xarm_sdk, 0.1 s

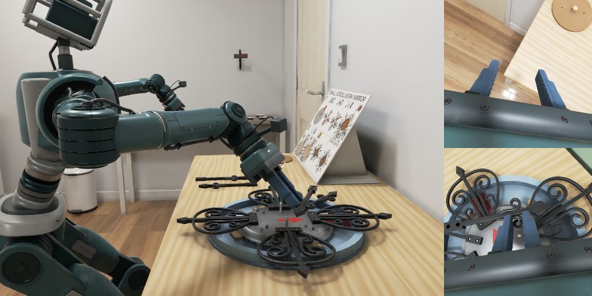R 429 -517 891, 46 -47 -75, -71 -71 0, 16. L 473 324 946, 64 -6 -77, -9 -100 0, 59. Base. Camera 42 -1125 1148, 36 91 -20, 93 -37 -3
right.set_servo_cartesian([429.2, -516.8, 891.2, 179.7, -41.2, -44.9])
right.set_gripper_position(124)
left.set_servo_cartesian([473.1, 323.5, 946.0, -179.8, -40.0, -5.4])
left.set_gripper_position(456)
base.move(0.0, 0.0, 0.0)

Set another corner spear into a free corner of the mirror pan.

right.set_servo_cartesian([429.5, -516.4, 891.2, 179.6, -41.2, -44.8])
right.set_gripper_position(0)
left.set_servo_cartesian([473.2, 323.9, 945.7, -179.8, -40.0, -5.4])
base.move(10.2, 29.9, -4.7)
